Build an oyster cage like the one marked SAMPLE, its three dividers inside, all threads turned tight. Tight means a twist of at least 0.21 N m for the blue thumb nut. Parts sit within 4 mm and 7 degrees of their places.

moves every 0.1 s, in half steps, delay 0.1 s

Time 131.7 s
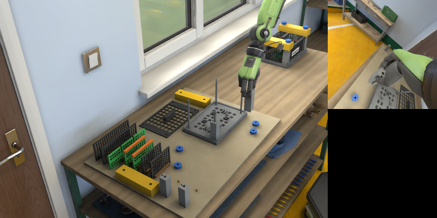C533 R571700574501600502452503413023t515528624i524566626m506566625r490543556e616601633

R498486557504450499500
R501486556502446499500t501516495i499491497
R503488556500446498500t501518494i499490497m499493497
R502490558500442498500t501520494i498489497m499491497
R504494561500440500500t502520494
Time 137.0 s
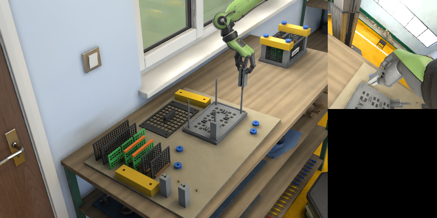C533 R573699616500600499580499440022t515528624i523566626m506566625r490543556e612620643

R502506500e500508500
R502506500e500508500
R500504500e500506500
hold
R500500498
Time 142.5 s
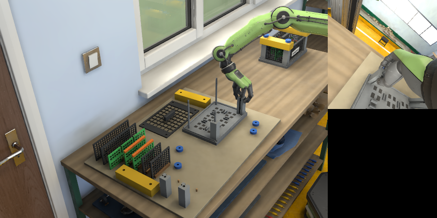C533 R572735616500600499580499440028t515525624i524569625m507569625r490543556e612656642

Rr500499505
Rr500500506
Rr500499505
Rr500499505
Rr500499503
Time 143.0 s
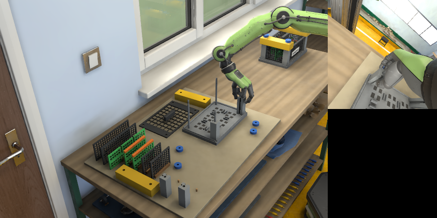C533 R572735616500600499580499440038t515520624i524573625m507573625r490541564e612656642

hold
hold
R500498500
R500488500e500490500
R500472498e500472500
R502458499e500458500
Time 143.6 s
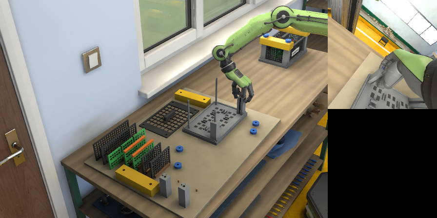C533 R572732616500600499580499440038t515520624i524573625m507573625r490540566e612653642

R502448500e500452500
R502444500e500452500
R502446500e500452500
R502450500e500454500
R502458500e500456500
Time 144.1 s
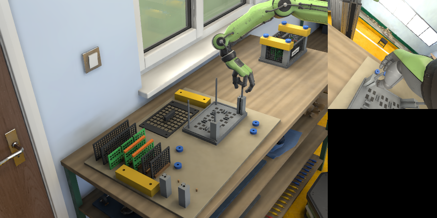C533 R572718616501600498580498440038t515520624i524573625m507573625r490540566e612640642

R502472500e500464500
R502490500
hold
hold
hold
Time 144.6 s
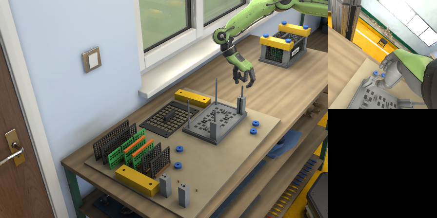C533 R572715616500600499580499439038t515520624i524573625m507573625r490540566e612636643

hold
B501500500
B506500500
B513500500
B522500500
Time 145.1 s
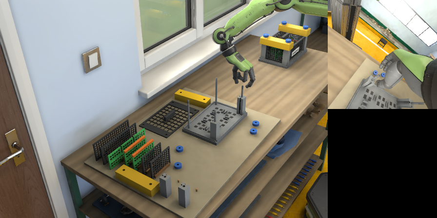C533 R571715614500600498580499440038t515520624i524573625m507573625r490540566e611636641

B530500500
B537500499
B544500499
B551500499
B557500499
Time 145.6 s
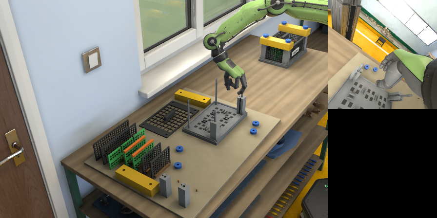C533 R558715599500600498580499439038t515520624i524573625m507573625r490540566e598636625

B561500499
B566500500
B569500500
B571500499
B573500499
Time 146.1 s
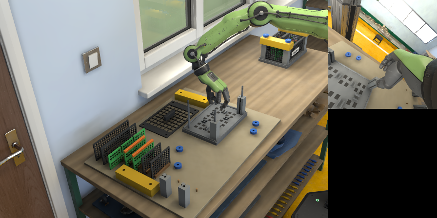C533 R536715572500600499579499439038t515520624i524573625m507573625r490540566e576636598

B575500499
B574500499
B573500499
B571500499
B568500499
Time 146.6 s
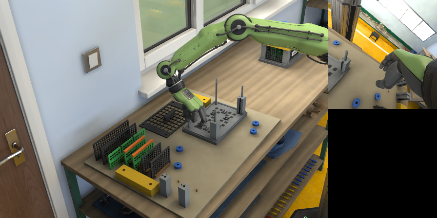C533 R512715542500600499579499439038t515520624i524573625m507573625r490540566e552636569

B564500499
B559500499
B554500499
B548500499
B542500500
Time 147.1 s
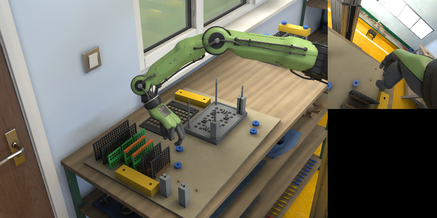C533 R493715520500600499579499439038t515520624i524573625m507573625r490540566e533636546

B534500500
B526500500
B518500500
B511500500
hold
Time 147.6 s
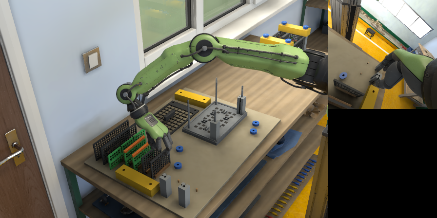C533 R485715510500600499579499439038t515520624i524573625m507573625r490540566e525636536

hold
hold
R510496476t500497500i500503500m500503500
R519494449502500500500
R522492444
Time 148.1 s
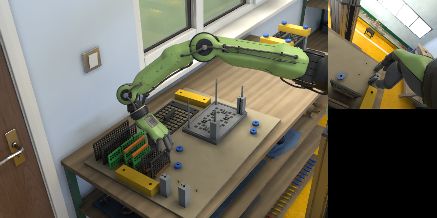C533 R486715505500600499579499439042t515518624i524576625m507576625r490540566e525634535

R522492454
R514494477500498500500
R504498493
hold
R500500500
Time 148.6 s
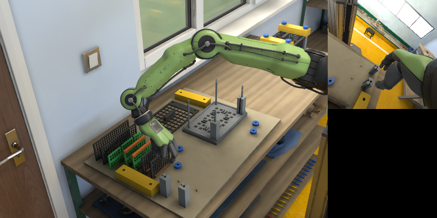C533 R489714499500600500580500439044t515517624i524576625m507576625r490540566e526631532

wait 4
R498500500
hold
hold
R500500500500500500500
R500504500
R500514500e500514502
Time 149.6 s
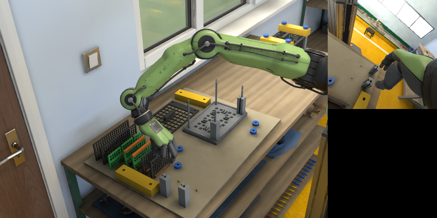C533 R489714499499600500580500439044t515517624i524576625m507576625r490540566e526631532

R500530500e500532502
R500546498e500544500
R499554498e500548500
R500556498e500548500
R500554500e500548500
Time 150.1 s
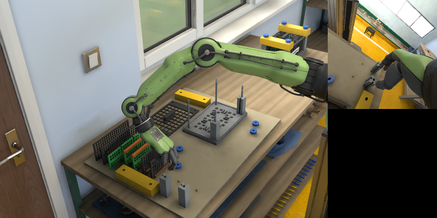C533 R489724499499600500580501439044t515517624i524576625m507576625r490540566e526642532

R498546500e500546502
R498546500e500546502
R499546498e500546500
R500540498e500544502
R500524500e501532502
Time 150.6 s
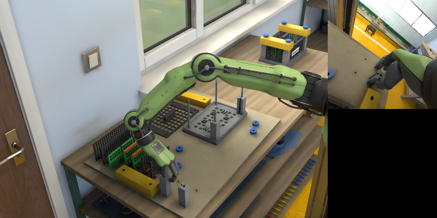C533 R489737499499600500579501439044t515517624i524576625m507576625r490540566e526654532

hold
R500500500
hold
hold
hold
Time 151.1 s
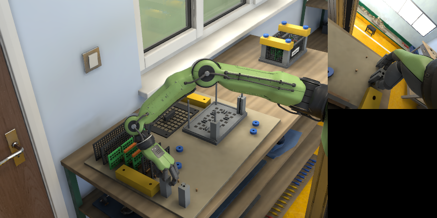C533 R489739499499600500580501439044t515517624i524576625m507576625r490540566e526656532

Rt500507500i500493500m500493500
Rt500513500i500488500m500488500
Rt500512500i500488500m500488500
Rt500501500i499499500m500499500
Rt501507498i499498499m499497498r500500499
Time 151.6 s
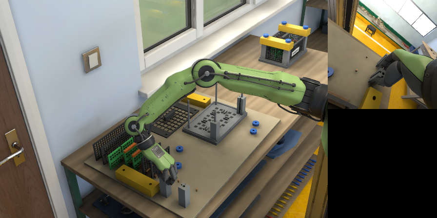C533 R489739499499600500580500439025t515526625i524567626m507566626r490540566e526656532

Rt502516495i499494498m499494497r500500497
Rt502520494i499490497m499491496
Rt502518494r500500497
Rt501518495i498488497m500490497r500500497
Rm500490497
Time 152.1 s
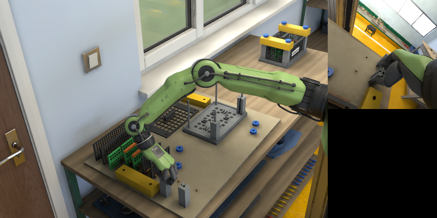C533 R489739499499600500580500439022t515529624i524567625m506566625r490540561e526656532

Ri499489497r500500497
Rt502519494
Rr500501497
R500498500
R500490500e500492502
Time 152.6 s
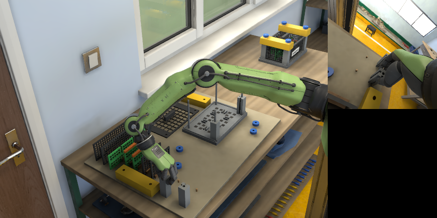C533 R489739499499600500580500439022t515528624i524566625m506565625r490541557e526656532

R500476498r500501499e500478502
R500464498e500464500
R502454500e500458500
R502444500e501452502
R502446500e501452502
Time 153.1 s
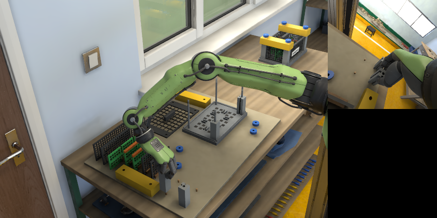C533 R489729499500600500580500439022t515528624i524566625m506565625r490542556e526647532

R502450500e500452502
R502452500e500454500
R502452500e500454500
R502452500e500454500
R502454500e500454502
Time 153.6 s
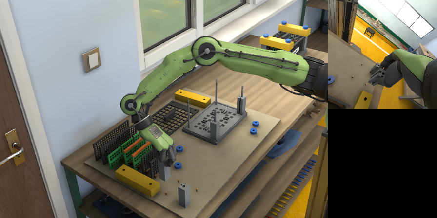C533 R489716499500600500580500439022t515528624i524566625m506565625r490542556e526634532

R502454500e500454502
R502450500e500454502
R502450500e500454500
R500452500e500454500
R502456500e500454500
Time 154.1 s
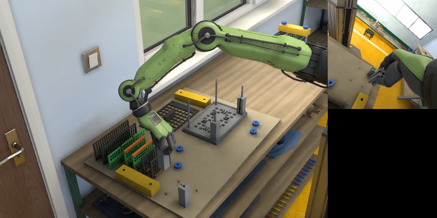C533 R489703499500600500580500439022t515528624i524566625m506565625r490542556e526622532

R502464500e500456500
R502476500e500470500
hold
hold
hold
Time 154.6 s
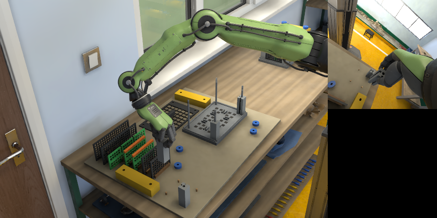C533 R489698499500600500580500439022t515528624i524566625m506565625r490542556e526615532

hold
hold
hold
B496500500
B487500500
B476500500
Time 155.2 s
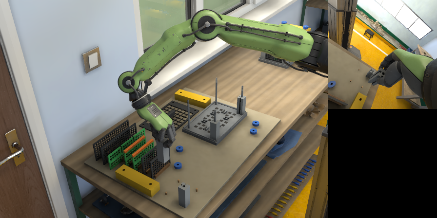C533 R490699500500600500580500439022t515528624i524566625m506565625r490542556e527615534

B467500501
B458500501
B450500501
B443500501
B438500501
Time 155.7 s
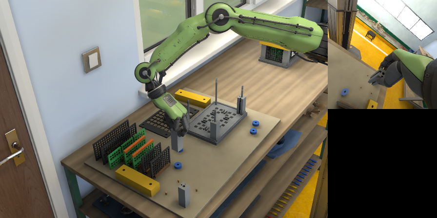C533 R505698518500600500580500440022t515528624i524566625m506565625r490542556e541615551

B433500501
B430500502
B428500502
B429500502
B430500501
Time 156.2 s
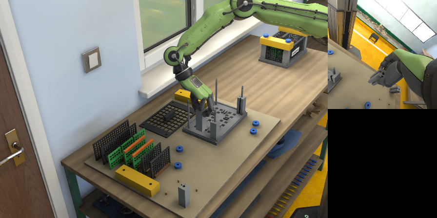C533 R528698546500600500580500440022t515528624i524566625m506565625r490542556e564615579

B433500501
Rt501519494i498490497m500492497r500501499 B437500501
B442500502
B448500502
B457500501
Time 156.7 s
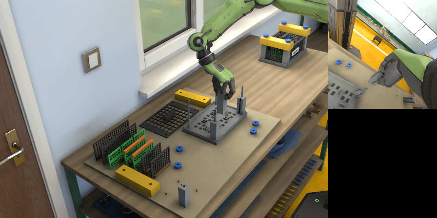C533 R549698570499600500580500440022t514528624i523566625m507565625r490543555e584615603

B466500500
B474500500
B484500500
hold
hold
